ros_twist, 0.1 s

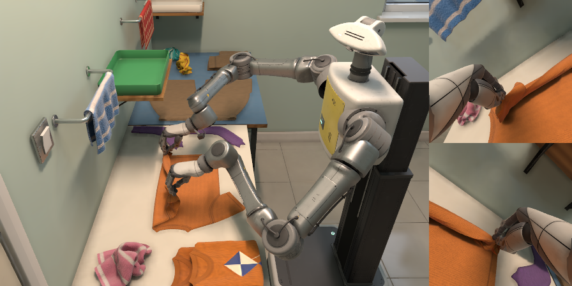R 739 -152 47, 32 0 -95, 95 1 32, 0, tips 19 54 130, 29 58 135, 5 58 136, -11 52 131. L 678 139 91, 33 2 -95, -94 -5 -33, 0, tips 20 -59 129, 23 -65 137, 6 -49 130, -11 -54 131. Base. Camera 537 1149 984, 0 -82 -57, -100 0 -1

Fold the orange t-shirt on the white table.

right_twist: {linear: {x: 0.000, y: 0.000, z: 0.000}, angular: {x: 0.00, y: 0.00, z: 0.00}}
right_gripper: {position: 0.000}
right_thumb: {thumb_x: 0.000, thumb_y: 0.000, thumb_z: 0.000}
right_index: {index_x: 0.000, index_y: 0.000, index_z: 0.000}
right_middle: {middle_x: 0.000, middle_y: 0.000, middle_z: 0.000}
right_ring: {ring_x: 0.000, ring_y: 0.000, ring_z: 0.000}
left_twist: {linear: {x: 0.000, y: 0.000, z: 0.000}, angular: {x: 0.00, y: 0.00, z: 0.00}}
left_gripper: {position: 0.000}
left_thumb: {thumb_x: 0.000, thumb_y: 0.000, thumb_z: 0.000}
left_index: {index_x: 0.000, index_y: 0.000, index_z: 0.000}
left_middle: {middle_x: 0.000, middle_y: 0.000, middle_z: 0.000}
left_ring: {ring_x: 0.000, ring_y: 0.000, ring_z: 0.000}
cmd_vel: {linear: {x: 0.000, y: 0.000}, angular: {z: 0.00}}
